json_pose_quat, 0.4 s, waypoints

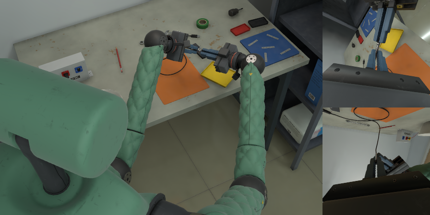R 963 39 178, 18 97 -18, -95 13 -27, 7. L 963 86 179, 66 -47 -58, -67 -1 -74, 7. Camera -128 -294 1224, 57 28 -77, 40 -92 -4
{"right": {"position": [0.963, 0.039, 0.178], "rotation": [0.547, -0.567, 0.516, 0.336], "gripper": 0.007}, "left": {"position": [0.963, 0.086, 0.179], "rotation": [0.123, -0.559, 0.693, -0.439], "gripper": 0.007}}

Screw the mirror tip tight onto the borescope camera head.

{"right": {"position": [0.962, 0.040, 0.180], "rotation": [0.381, -0.334, 0.689, 0.518], "gripper": 0.018}, "left": {"position": [0.964, 0.086, 0.179], "rotation": [0.123, -0.559, 0.692, -0.439], "gripper": 0.000}}
